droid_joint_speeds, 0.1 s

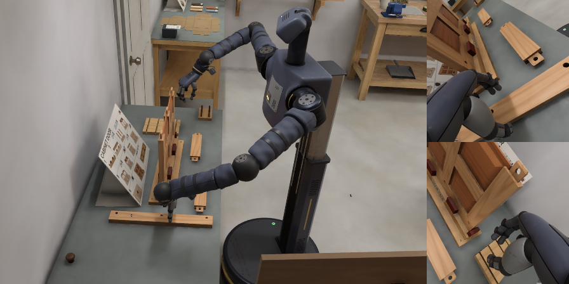R joints 73 102 -89 126 72 -39 18, 400 -401 242, 0 0 -100, 97 24 0, 26, tips 15 26 124, 24 67 126, 7 67 125, -10 40 66, -21 39 59. L joints 67 28 -94 46 -55 68 78, 576 193 57, 0 1 -100, 26 97 1, 64, tips 15 -7 124, 24 -86 125, 7 -86 126, -10 -40 66, -21 -39 60. Torso joints 784. Base. Camera 759 1440 1268, -22 -80 -56, -97 23 5

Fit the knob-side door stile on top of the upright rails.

[0.01, 0.01, 0.02, 0.02, 0.01, -0.03, 0.00, 0.73, 0.000, 0.000, 0.000, 0.000, 0.000, 0.000, 0.000, 0.000, 0.000, 0.000, 0.000, 0.000, 0.000, 0.000, 0.000, -0.17, -0.24, 0.00, -0.53, 0.16, 0.02, -0.39, 0.33, 0.000, 0.000, 0.000, 0.000, 0.000, 0.000, 0.000, 0.000, 0.000, 0.000, 0.000, 0.000, 0.000, 0.000, 0.000, -0.008, 0.000, 0.000, 0.00]
